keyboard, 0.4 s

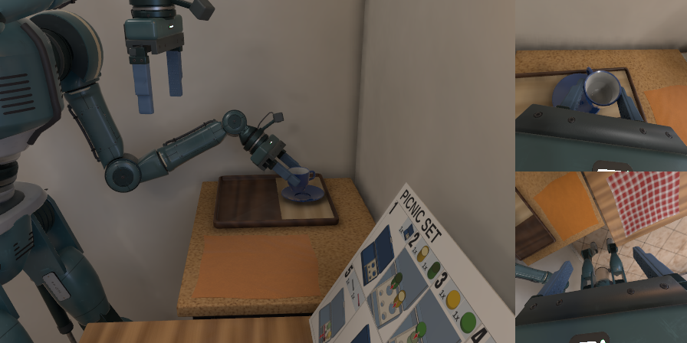R -154 168 768, 0 100 0, -21 0 -98, 110. L 93 463 1158, 76 61 -24, -30 0 -95, 56. Camera 549, -1 36 93, 100 2 0

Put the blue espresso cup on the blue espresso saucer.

L> d4 f6 w11 x10
